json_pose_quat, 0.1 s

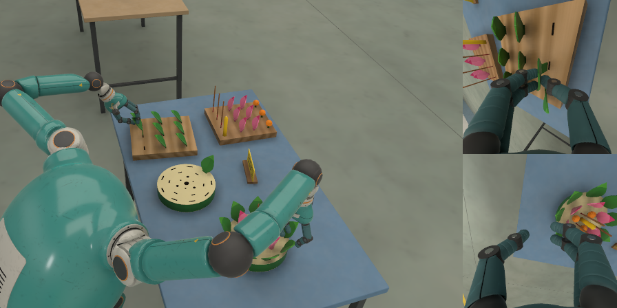R 458 -401 1027, 0 -1 -100, 0 100 -1, 34, tips 0 -26 146, 12 25 147, -12 25 147. L 446 482 871, 53 -26 -81, -73 35 -59, 0, tips 0 8 145, 12 -9 146, -12 -9 147. Base. Camera -245 -919 2024, 50 57 -65, 79 -61 8
{"right": {"position": [0.458, -0.401, 1.027], "rotation": [0.001, -0.001, -1.000, 0.003], "gripper": 0.034, "thumb": [0.000, -0.026, 0.146], "index": [0.012, 0.025, 0.147], "middle": [-0.012, 0.025, 0.147]}, "left": {"position": [0.446, 0.482, 0.871], "rotation": [0.162, -0.505, 0.806, -0.264], "gripper": 0.000, "thumb": [0.000, 0.008, 0.145], "index": [0.012, -0.009, 0.146], "middle": [-0.012, -0.009, 0.147]}, "base": [0.000, 0.000, 0.000]}

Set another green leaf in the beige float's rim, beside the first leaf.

{"right": {"gripper": 0.033}, "left": {"position": [0.449, 0.472, 0.912], "rotation": [0.168, -0.444, 0.849, -0.233], "thumb": [0.000, -0.001, 0.140], "index": [0.012, -0.001, 0.143], "middle": [-0.012, -0.001, 0.143]}}
